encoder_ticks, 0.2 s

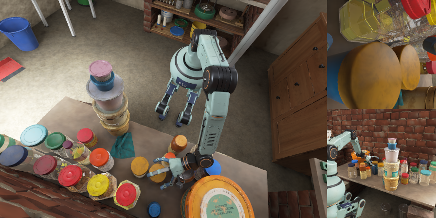R joints -20 57 78 90 -58 21, 654 41 178, 53 -67 -52, -50 -75 44, 127, tips 0 -74 146, 55 34 147, -66 38 146. Torso joints 65. Base. Camera 765 11 977, -51 -8 -86, -37 92 13
1820,2696,2934,3078,1392,2282,127,0,-74,146,55,34,147,-66,38,146,65,0,0,2048

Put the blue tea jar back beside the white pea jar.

1802,2673,2961,3088,1379,2286,126,0,-71,146,60,35,146,-62,35,147,65,0,0,2048
